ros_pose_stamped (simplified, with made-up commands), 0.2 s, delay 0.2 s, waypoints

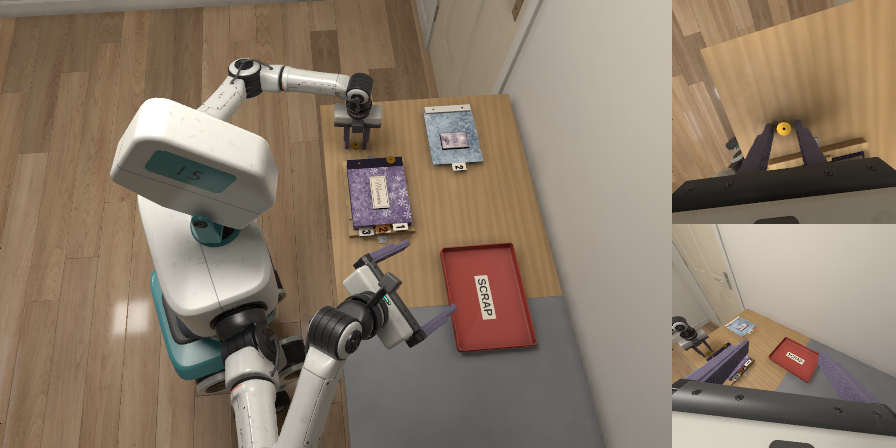R 385 -267 1273, 77 25 -58, 21 -97 -13, 128. L 514 308 815, 0 0 -100, 91 -40 0, 40. Base. Camera 108 -504 2193, 17 39 -91, 93 -37 1
right_pose: {position: {x: 0.3848, y: -0.2672, z: 1.2730}, orientation: {x: -0.887, y: -0.066, z: -0.444, w: 0.108}}
right_gripper: {position: 0.1280}
left_pose: {position: {x: 0.5139, y: 0.3083, z: 0.8151}, orientation: {x: -0.838, y: -0.546, z: 0.000, w: 0.000}}
left_gripper: {position: 0.0402}
base: {forward: 0.0000, left: 0.0000, turn_left: 0.000}

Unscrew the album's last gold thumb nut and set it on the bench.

right_pose: {position: {x: 0.3857, y: -0.2667, z: 1.2729}, orientation: {x: -0.887, y: -0.066, z: -0.444, w: 0.108}}
left_pose: {position: {x: 0.5140, y: 0.3083, z: 0.8154}, orientation: {x: -0.990, y: -0.141, z: 0.000, w: 0.001}}
